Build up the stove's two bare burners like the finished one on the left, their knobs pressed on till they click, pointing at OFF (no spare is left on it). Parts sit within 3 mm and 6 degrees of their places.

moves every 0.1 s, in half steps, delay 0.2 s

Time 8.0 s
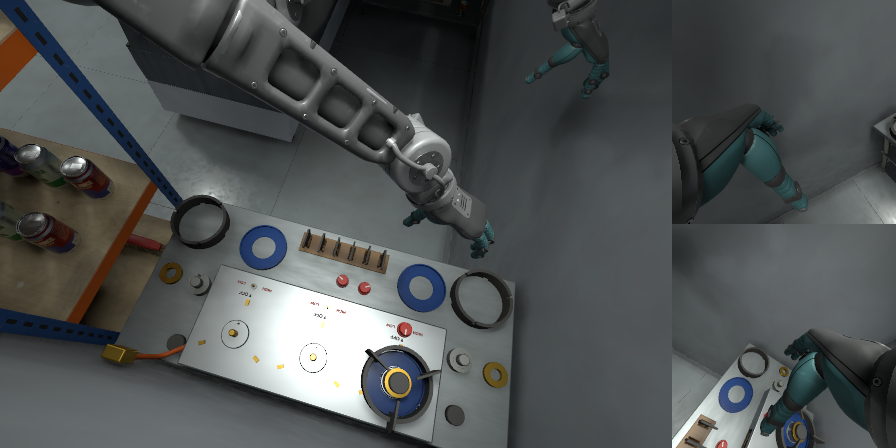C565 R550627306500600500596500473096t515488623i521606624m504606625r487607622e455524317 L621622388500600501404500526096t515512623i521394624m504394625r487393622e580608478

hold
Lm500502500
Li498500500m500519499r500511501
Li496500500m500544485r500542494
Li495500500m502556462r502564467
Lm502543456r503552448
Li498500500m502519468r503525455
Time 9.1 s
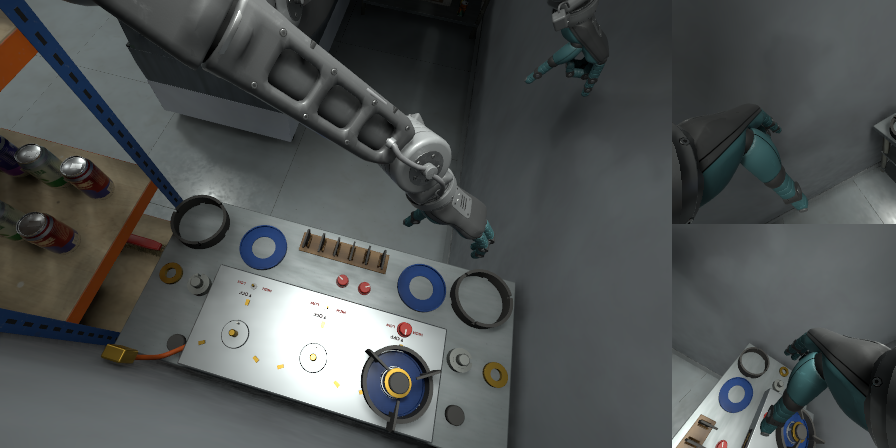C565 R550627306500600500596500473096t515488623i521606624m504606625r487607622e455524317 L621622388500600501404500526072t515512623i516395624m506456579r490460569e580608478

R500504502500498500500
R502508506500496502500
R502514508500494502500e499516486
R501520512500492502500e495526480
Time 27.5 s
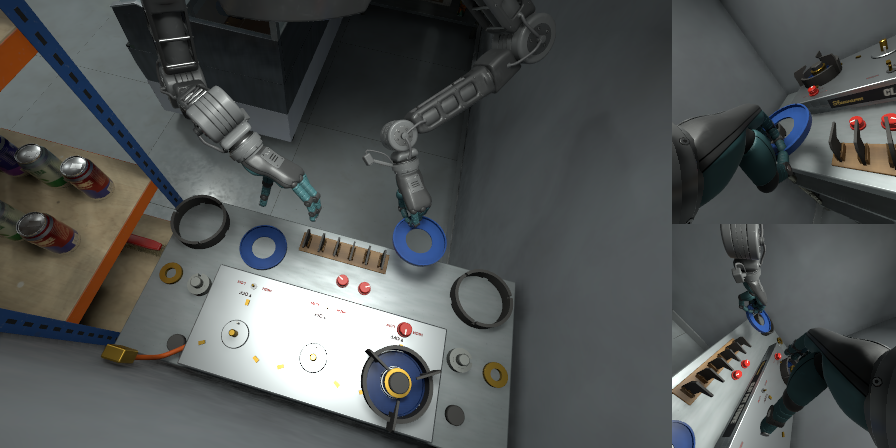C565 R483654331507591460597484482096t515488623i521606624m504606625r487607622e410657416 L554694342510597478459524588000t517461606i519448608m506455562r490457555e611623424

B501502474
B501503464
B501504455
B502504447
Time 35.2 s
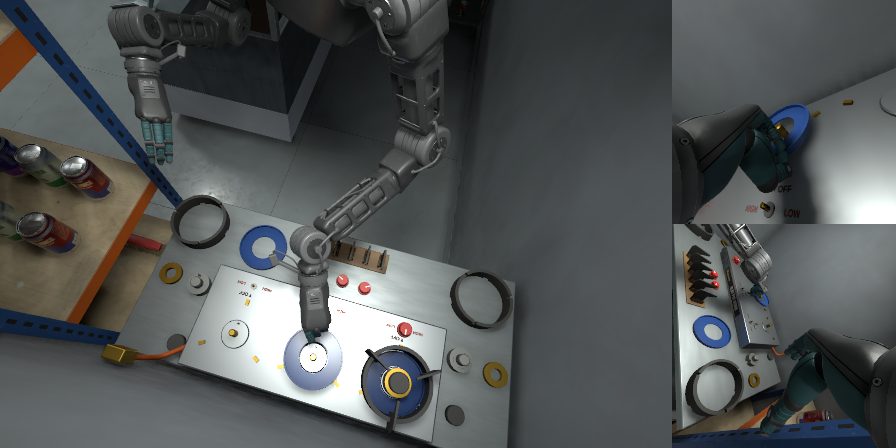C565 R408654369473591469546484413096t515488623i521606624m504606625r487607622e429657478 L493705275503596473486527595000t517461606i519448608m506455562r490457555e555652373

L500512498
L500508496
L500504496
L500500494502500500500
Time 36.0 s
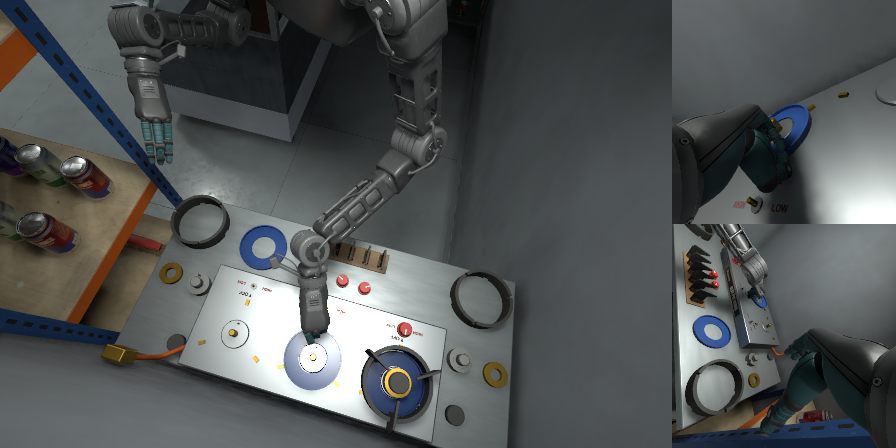C565 R408654369473591469546484413096t515488623i521606624m504606625r487607622e429657478 L493709275503596473486527595000t517461606i519448608m506455562r490457555e554653373

hold
hold
Lt503487492i503513491
L500504502t500501500i500501500
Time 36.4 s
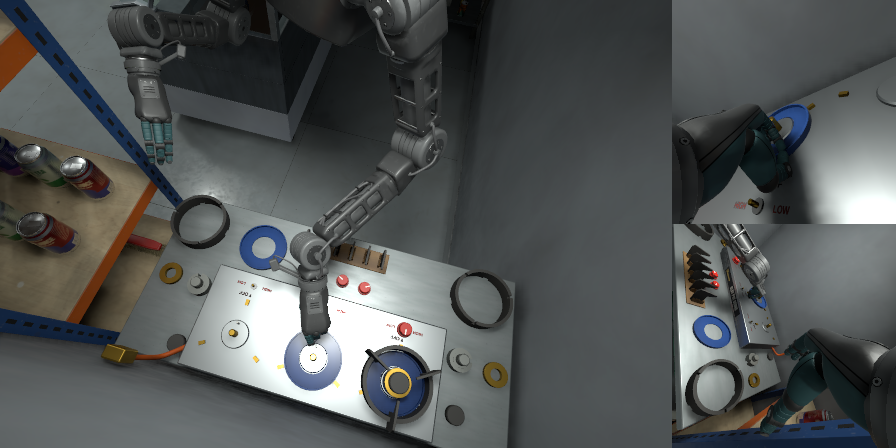C565 R408654369473591469546484413096t515488623i521606624m504606625r487607622e429657478 L493709274502597477486523596000t517461606i519448608m506455562r490457555e554652372

Lt500502500i500498500
Lt500505500i499496500
L500504502t500510500i498488500m500500502r500501503
L500500500i498487500m500501504r500501505
L500490500m500502508r500501506
L500478504t501505502i500498500m500502508r500501506
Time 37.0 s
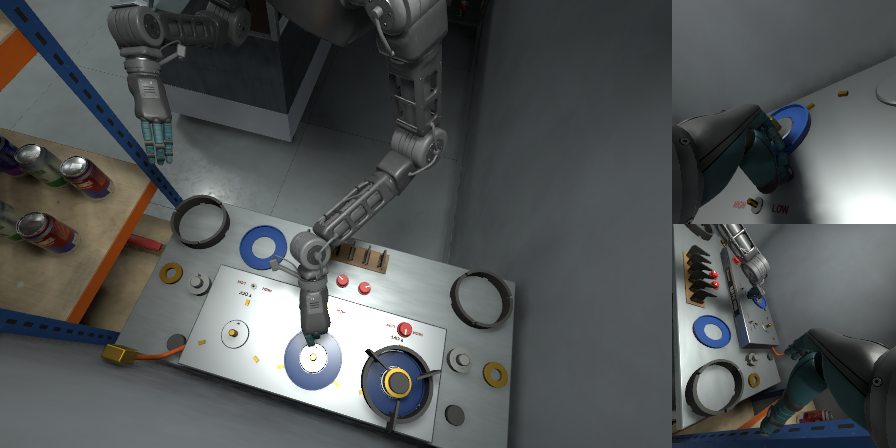C565 R408654369473591469546484413096t515488623i521606624m504606625r487607622e429657478 L493709274502597477486523596001t517465605i519444608m506455563r490457556e554652372

L500456502t500500501m500500507r500501505
L500440498t500498500r500501504
L500440498e515494491
L500452500t500498500m500500501
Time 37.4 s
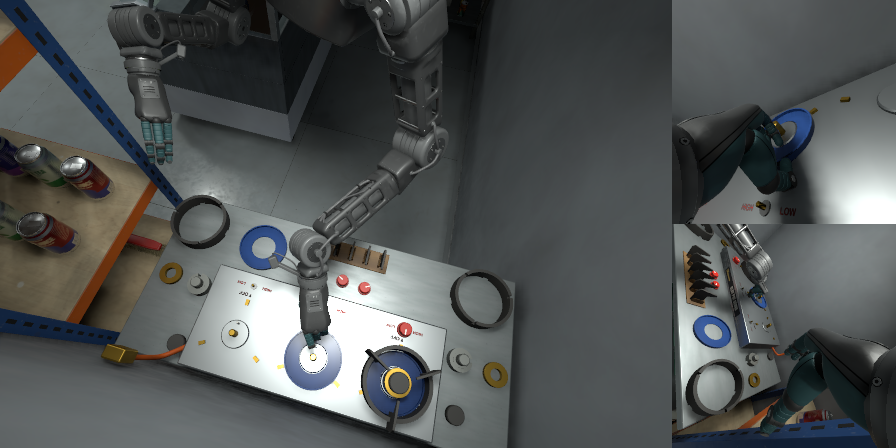C565 R408654369473591469546484413096t515488623i521606624m504606625r487607622e429657478 L493704275502597477486523596011t518473607i518435608m506457572r490459563e555652372

L500472500m500500501r500500501
hold
hold
hold
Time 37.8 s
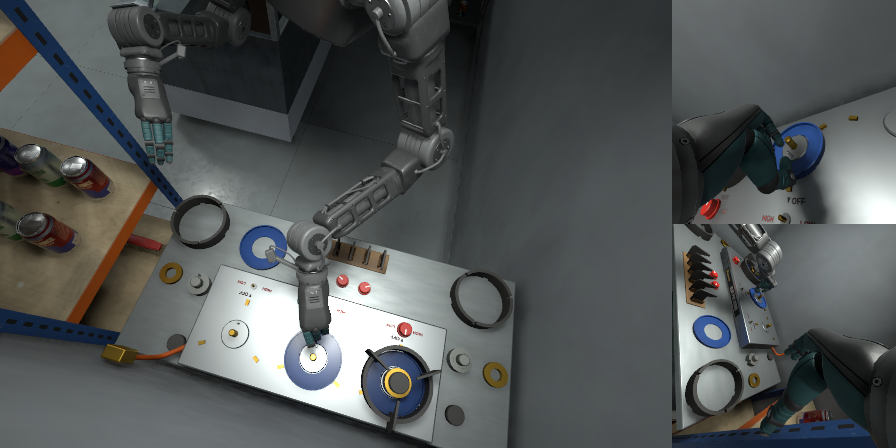C565 R408654369473591469546484413096t515488623i521606624m504606625r487607622e429657478 L493694274502597477486523596009t517470607i518436608m506456574r490460566e557651371

Lt500501501i499499502m500500501
Lt501507508i499491511m499500511r500501505
Lt501522517i499476517m498486535r499499525
Lt499534516i502465514m497463547r498473550
Lt498533508i502470505m498442538r497445550
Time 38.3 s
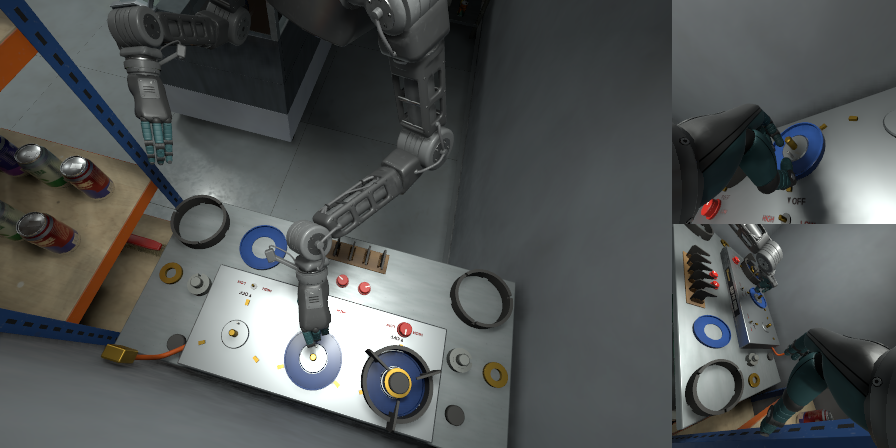C565 R408654369473591469546484413096t515488623i521606624m504606625r487607622e429657478 L493694274502597477486523596015t518473611i517430615m506457580r490461569e557651371

Lt498522500i504483499m500456518r498436529
Lt498511498m501473502r500461507
Lm500488499r500482498
Li501499500r500493499
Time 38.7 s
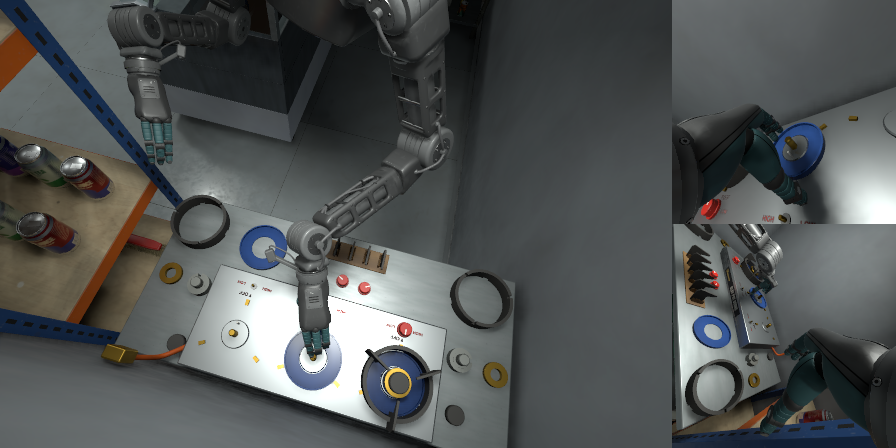C565 R408654369473591469546484413096t515488623i521606624m504606625r487607622e429657478 L493694274502597477486523596094t516509623i519396624m504403626r487405624e557651371

Lm500496500
L502500500t500494501i500504501m500505500r500503500
L510502505500498500500t500482501i500512501m500513500r500511500
L522502507500496500500t500483501i500514501r500511500
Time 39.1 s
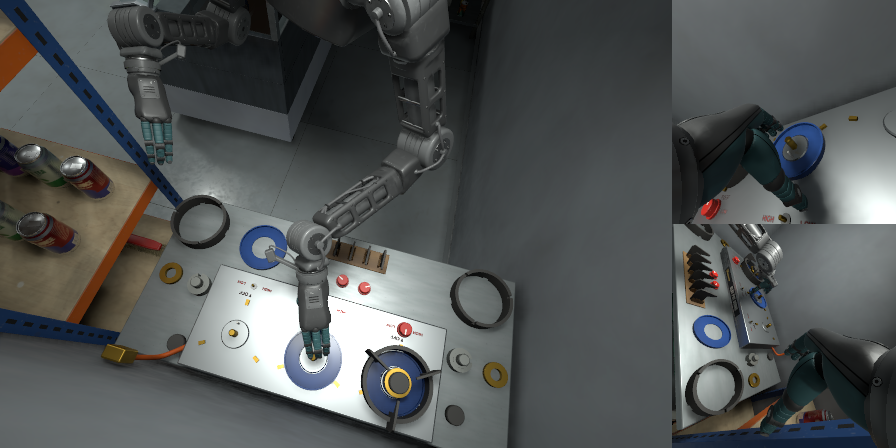C565 R408654369473591469546484413096t515488623i521606624m504606625r487607622e429657478 L493694274502597477486523596096t515512623i521394624m504394625r487394622e557651371

L541506514498492500500t500486500i500512500m500513500r500511500
L561508522496488500500t500486500i500511500m500512500r500511500
L582512531494486498500t500485500i500512500m500512500r500511500e545486549
L596512534494484498500t500485500i500512500m500512500r500511500e549480555
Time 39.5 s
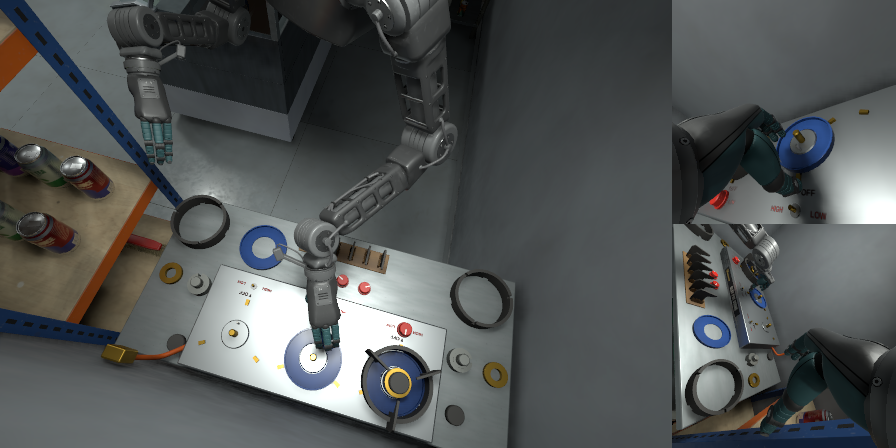C565 R408654368473591469546484413096t515488623i521606624m504606625r487607622e429657478 L499695277503597476482524595068t515493624i521410625m504410625r488407622e559651374

L602512534494482498500t500489500i500512500m500512500r500511500e545476559
L600512536494480498500i500512500m500512500r500512500e539476560
L600512536494480498500t500499500i500505500m500505500r500511500e535476560
L602514536494480498500t500499500i500505500m500505500r500506500e529474560
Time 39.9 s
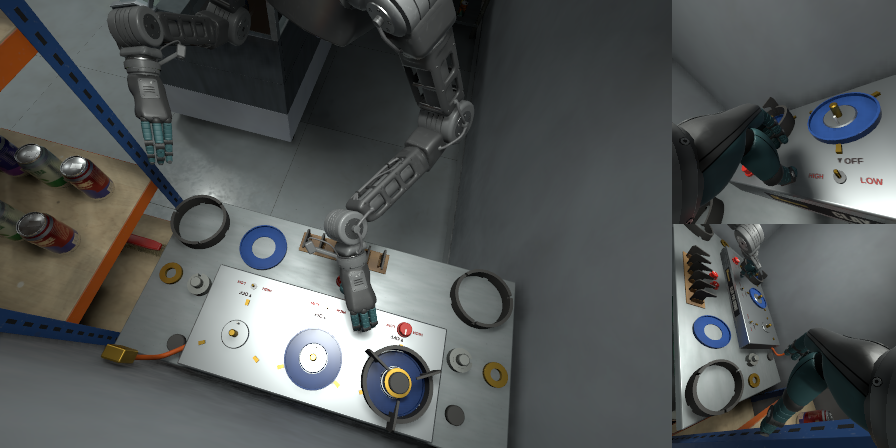C565 R408653369473591469546484413096t515488623i521606624m504606625r487607622e429657478 L520697284508596473470528591037t515477624i521425626m504425625r488422622e569647386

L602514534494482496500t500496499i500504499m500501500r500504500e525472556
L600514534494482496500t499500500i500502500m500502500e521472553
L600512536494480496500t500494499i500504499m500502500e517474551
L602512536494480496500t500501500i500499500m500501500e522470541
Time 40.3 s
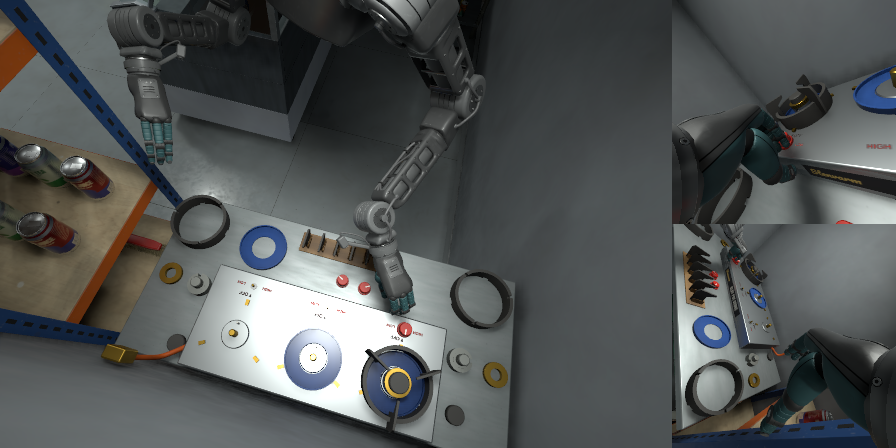C565 R408654369473591469546484413096t515488623i521606624m504606625r487607622e429657478 L543700291514594470459533585028t515474624i521432625m504431625r488430622e576641399

L600514534494482496500t501495499i500504499m500502499e533462526
L600514534494482496500t500503501i500498501m500499500e529464524
R500500500 L602512534494480496500e516472529
L600514536496480496500m500499501e506480530
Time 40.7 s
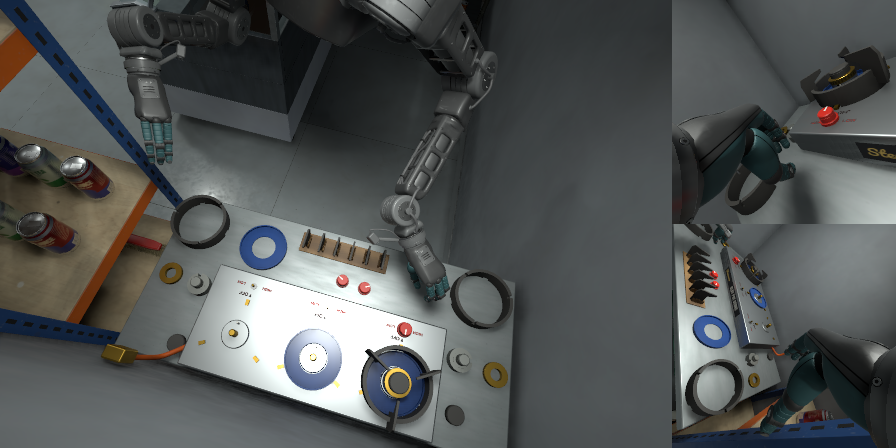C565 R408654369473591469546484413096t515488623i521606624m504606625r487607622e429657478 L565703299521593468448538577023t515472623i521434625m504433625r488431622e581634408

L590516533496482496500e500486526
L581520527496484496500e497494518
L559524519498490496500e495500510
L539526514498492498500e494506502
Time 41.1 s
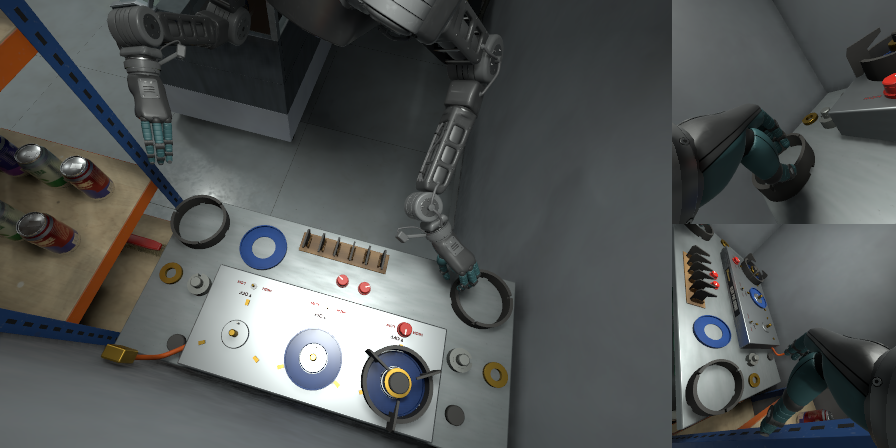C565 R408654369473591469546484413096t515488623i521606624m504606625r487607622e429657478 L586706307528591469439542567028t515475624i521432626m504431626r488431622e584629414

L520522507
L506518502
L500510500
hold
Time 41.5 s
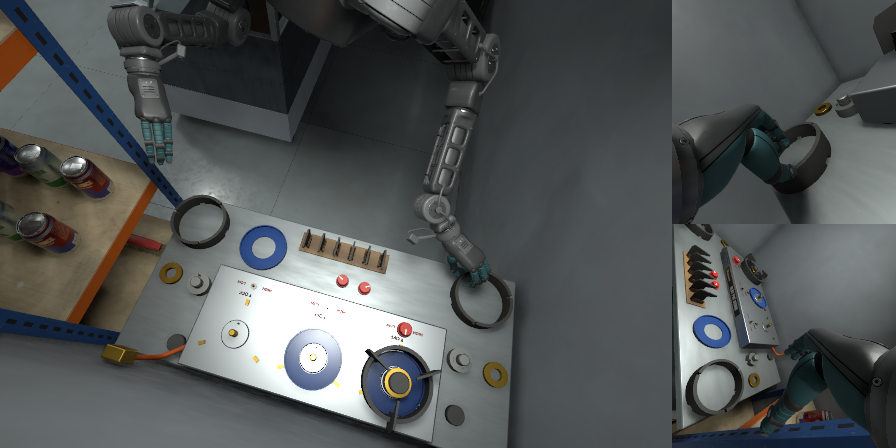C565 R408654369473591469546484413096t515488623i521606624m504606625r487607622e429657478 L594711309530590469436543564028t515475624i521432626m504432626r488431622e583629415

hold
L498508500t500496500i500505500m500504500r500505500
L498518500t500494500i500506500m500506500r500506500
L496532500500500498500i500507500r500506500e501508480
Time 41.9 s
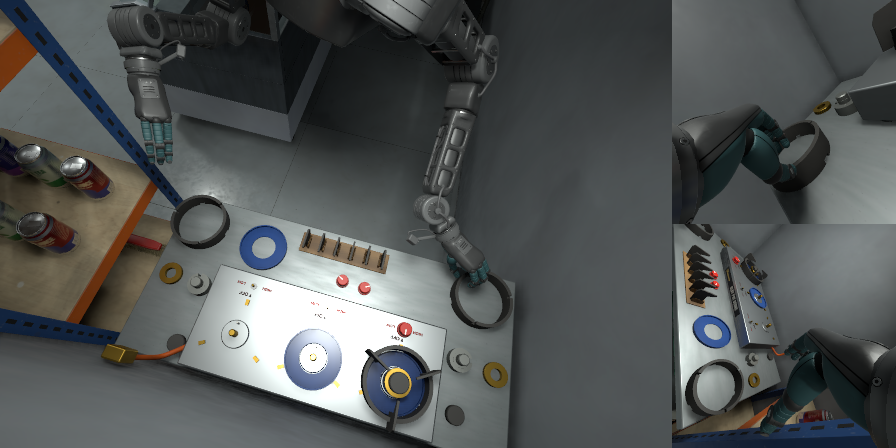C565 R408654369473591469546484413096t515488623i521606624m504606625r487607622e429657478 L594712309530590469437543564028t515475624i521432626m504432626r488431622e582630414

L498538500t500495500i500507500m500506500r500506499e510504469
L498532498t500496500i500507500m500506500r500506500e506506474
L498524500t500496500i500507500m500506500r500506500
Lt500501500i500507500m500506500r500505500
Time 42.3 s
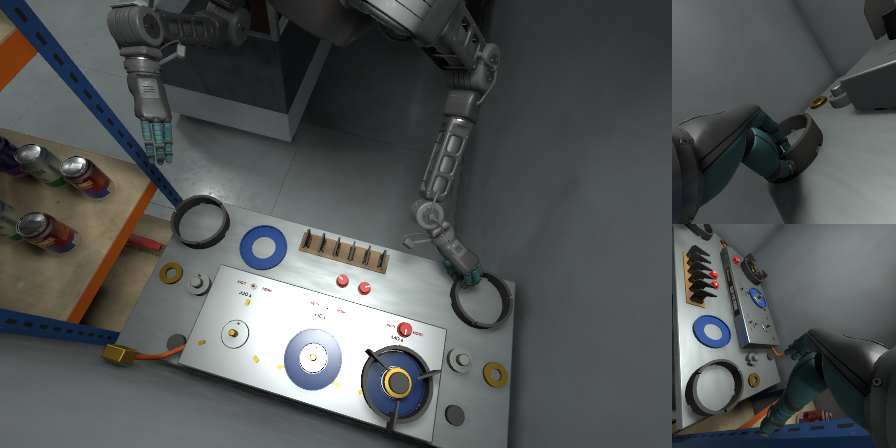C565 R408653369473591469546484413096t515488623i521606624m504606625r487607622e429657478 L593719309531590469437544564014t515469625i521440626m504439626r488439622e582632410

L500504500i500502499m500506500r500501499
Lm500506499r500500499
Lt501487496i500511496m500502498r500501499
Lt503469488i499519493m501506496r500503499
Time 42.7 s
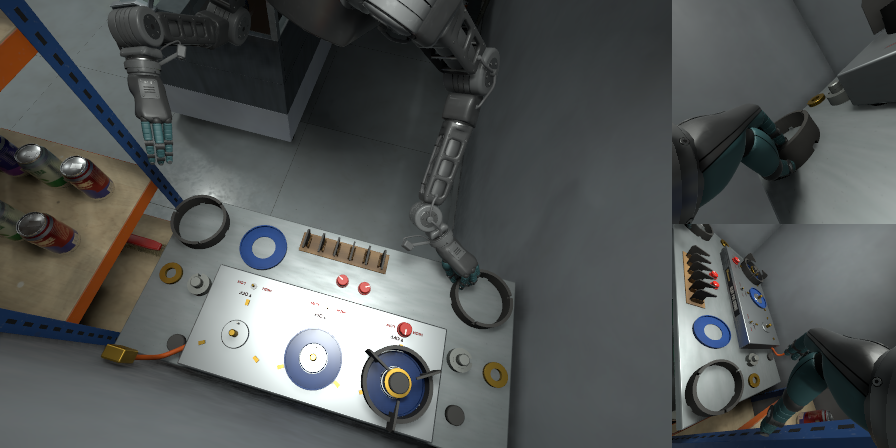C565 R408654368473591469546484413096t515488623i521606624m504606625r487607622e429657478 L593721309531590469437544564010t515469625i521443627m504446626r487443622e582633409

Lt506455476i498528487m501511493r501506498
Lt506454472i497530484m501513492r501507497
Li496530484
Lt507456473
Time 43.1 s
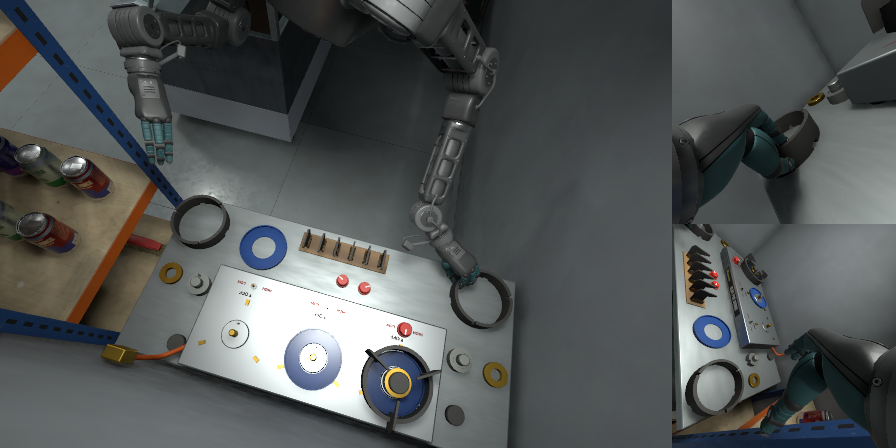C565 R408654369473591469546484413096t515488623i521606624m504606625r487607622e429657478 L593721309531590469437543564004t516465624i522445626m504447625r488443621e582633409

hold
Li497530484
Lt506456474
Lt505456474
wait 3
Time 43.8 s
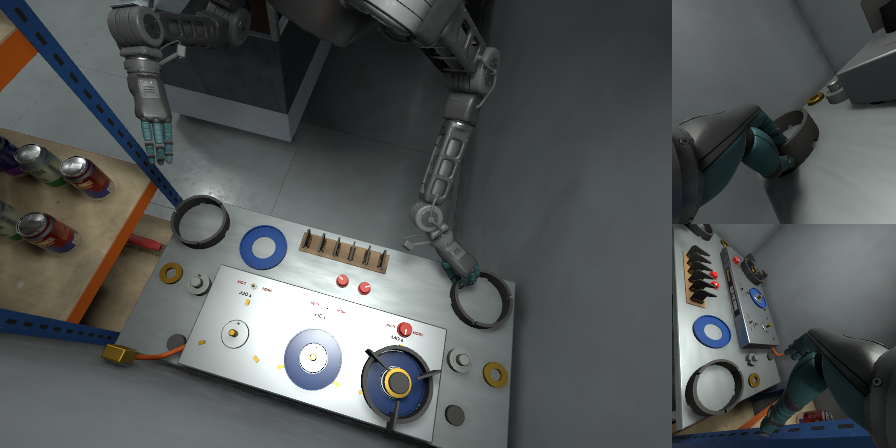C565 R408654369473591469546484413096t515488623i521606624m504606625r487607622e429657478 L593721309530590470437543564003t516465624i521446626m504447624r488443621e582632409

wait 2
L500488502
L500476502
L502460498
L502450494
L500450496
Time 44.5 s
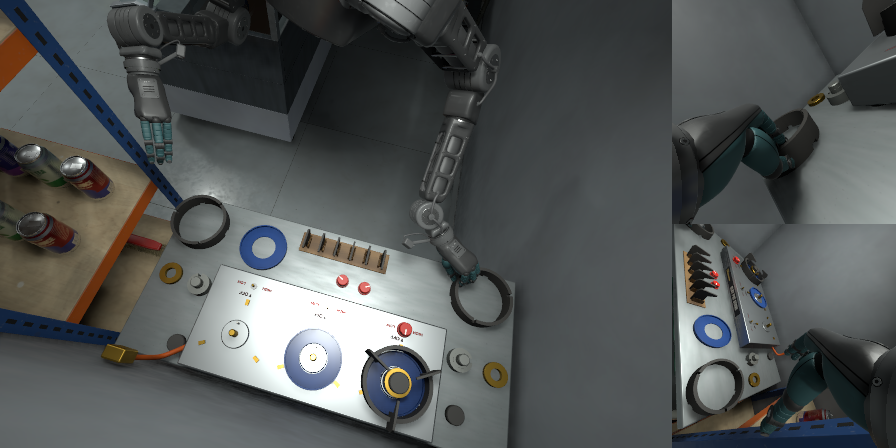C565 R408654369473591469546485413096t515488623i521606624m504606625r487607622e429657478 L593718310530591470436542564003t516465624i521446626m504447624r488443621e583631410

L500462500e512484507
L500478500
hold
hold
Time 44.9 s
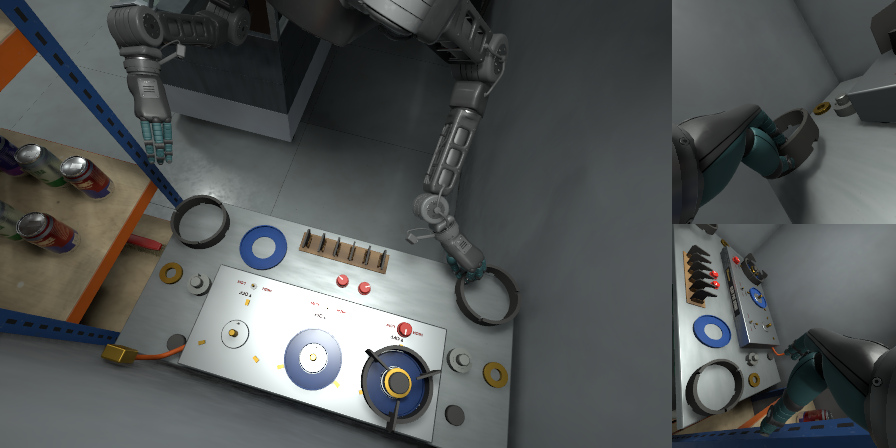C565 R408654369473591469546484413096t515488623i521606624m504606625r487607622e429657478 L593710309530590470436543564003t516465624i521446626m504447624r488443621e586627412

hold
L500496500498500496500
hold
L500496498496500496500e485510509
L502496498e465524524
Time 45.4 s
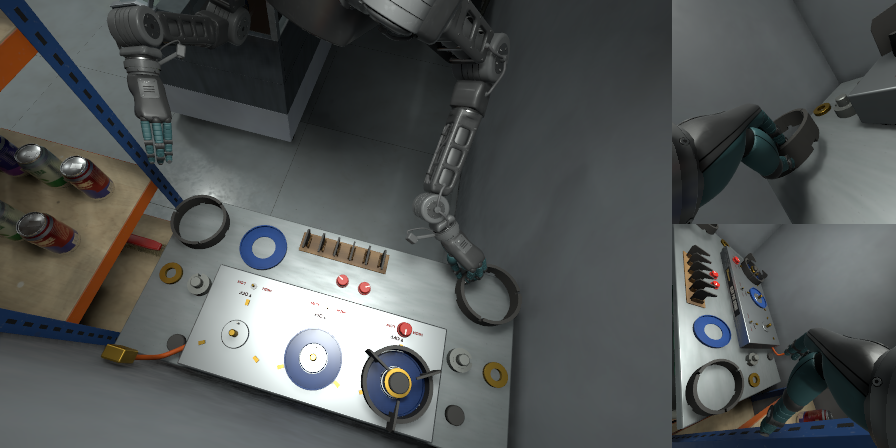C565 R408654369473591469546484413096t515488623i521606624m504606625r487607622e429657478 L593710309531590470437543564003t516465624i521446626m504447624r488443621e586627412

Le450532533
Le442534535
Le438534530
L502496500e445528523
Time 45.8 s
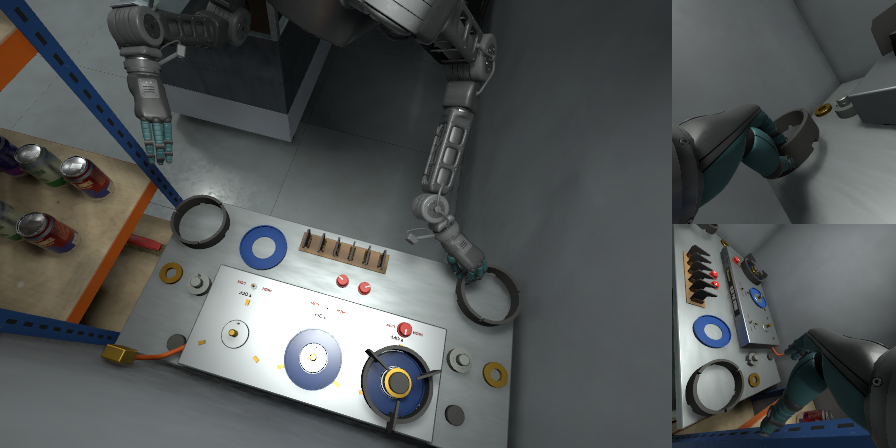C565 R408654369473591469546485413096t515488623i521606624m504606625r487607622e429657478 L593710309531590469437544564003t516465624i521446626m504448624r488443621e580631416

Le467516514
hold
hold
hold
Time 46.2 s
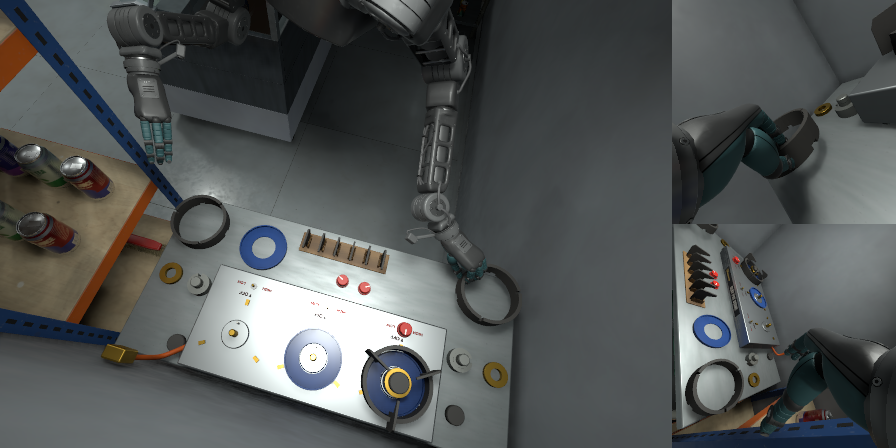C565 R408653369473591469546485413096t515488623i521606624m504606625r487607622e429657478 L593710309531590469437544564003t516465624i521446626m504448624r488443621e570636421

hold
L500486500
L500474500
L500456498
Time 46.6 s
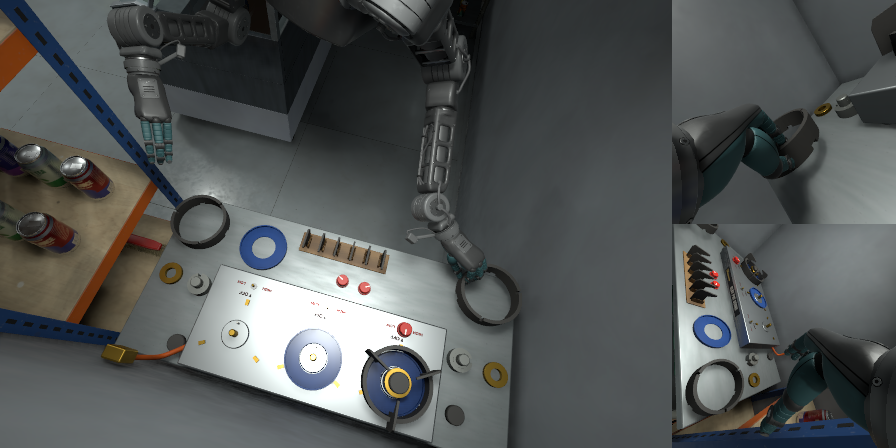C565 R408654369473591469546484413096t515488623i521606624m504606625r487607622e429657478 L593710309531590469437544564003t516465624i521446626m504448624r488443621e570636421

L500438498
L500424498
L494418498e521472515
L478424493e516482505
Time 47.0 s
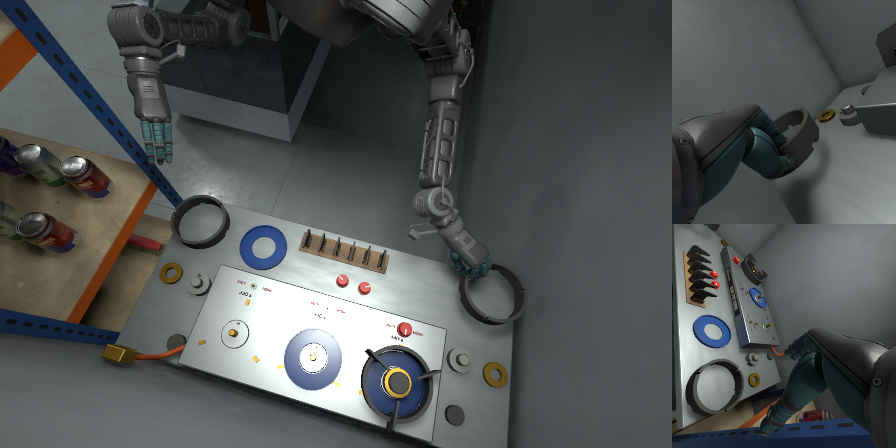C565 R408654369473591469546484413096t515488623i521606624m504606625r487607622e429657478 L593702309531590469437544564003t516465624i521446626m504448624r488443621e572634424

L461438484498498498500
L437456474498496498500
L418470467498496498500e490534457
L404480462498494498500e516528431
